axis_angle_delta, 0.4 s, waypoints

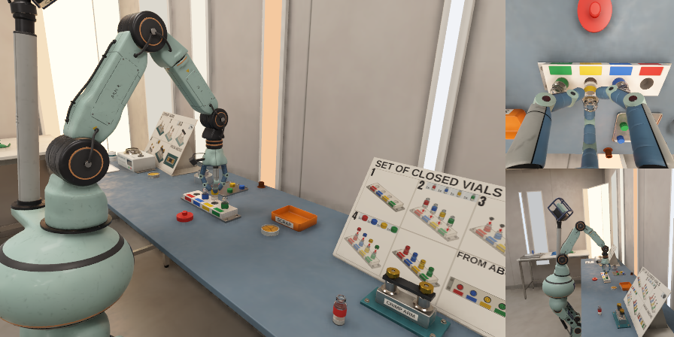R 422 -21 88, -1 0 -100, 58 81 -1, 21, tips 0 -17 146, 17 9 145, -16 9 146. Base. Camera -341 -869 491, 72 63 -28, 66 -75 2

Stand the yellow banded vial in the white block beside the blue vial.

position: 0.0 0.0 -3.0; rotation: -0.08 -1.00 0.05 0.1; gripper: 0.6; thumb: 0.0 1.1 -0.5; index: -1.5 -0.8 -0.8; middle: 1.5 -0.8 -0.8
